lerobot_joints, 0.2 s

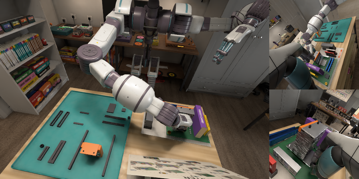R joints 102 10 -99 78 118 -51 -50, 627 242 59, -15 3 -99, -26 96 7, 0, tips 20 43 153, 25 73 154, 9 55 79. L joints 121 119 -71 139 118 -74 -17, 331 429 385, 0 0 -100, -77 64 0, 119, tips 21 12 152, 34 -127 155, 9 -129 155. Torso joints 479. Base. Camera 1056 16 694, -74 -7 -67, -15 99 7
{"right_j1.pos": 102.2, "right_j2.pos": 10.2, "right_j3.pos": -98.8, "right_j4.pos": 78.1, "right_j5.pos": 118.4, "right_j6.pos": -51.5, "right_j7.pos": -49.7, "right_grip.pos": 0, "right_thumb_x.pos": 19.9, "right_thumb_y.pos": 43.3, "right_thumb_z.pos": 152.6, "right_index_x.pos": 24.8, "right_index_y.pos": 73.0, "right_index_z.pos": 154.3, "right_middle_x.pos": 9.0, "right_middle_y.pos": 55.1, "right_middle_z.pos": 78.9, "left_j1.pos": 120.7, "left_j2.pos": 118.6, "left_j3.pos": -71.0, "left_j4.pos": 138.9, "left_j5.pos": 118.4, "left_j6.pos": -73.8, "left_j7.pos": -17.0, "left_grip.pos": 100, "left_thumb_x.pos": 21.0, "left_thumb_y.pos": 12.1, "left_thumb_z.pos": 152.4, "left_index_x.pos": 33.8, "left_index_y.pos": -126.7, "left_index_z.pos": 154.7, "left_middle_x.pos": 8.6, "left_middle_y.pos": -128.5, "left_middle_z.pos": 154.6, "t1.pos": 479.1, "forward.pos": 0.0, "left.pos": 0.0, "turn_left.pos": 0.0}

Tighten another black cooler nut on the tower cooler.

{"right_j1.pos": 102.8, "right_j2.pos": 11.3, "right_j3.pos": -99.9, "right_j4.pos": 80.3, "right_j5.pos": 116.6, "right_j6.pos": -47.7, "right_j7.pos": -44.3, "right_grip.pos": 0, "right_thumb_x.pos": 24.1, "right_thumb_y.pos": 61.2, "right_thumb_z.pos": 146.7, "right_index_x.pos": 27.4, "right_index_y.pos": 56.3, "right_index_z.pos": 148.3, "right_middle_x.pos": 9.0, "right_middle_y.pos": 55.2, "right_middle_z.pos": 78.7, "left_j1.pos": 120.7, "left_j2.pos": 118.7, "left_j3.pos": -71.0, "left_j4.pos": 138.9, "left_j5.pos": 118.4, "left_j6.pos": -73.7, "left_j7.pos": -17.0, "left_grip.pos": 100, "left_thumb_x.pos": 22.0, "left_thumb_y.pos": 12.5, "left_thumb_z.pos": 152.8, "left_index_x.pos": 33.9, "left_index_y.pos": -128.3, "left_index_z.pos": 154.8, "left_middle_x.pos": 8.6, "left_middle_y.pos": -129.1, "left_middle_z.pos": 154.6, "t1.pos": 479.2, "forward.pos": -0.2, "left.pos": 0.0, "turn_left.pos": 0.0}
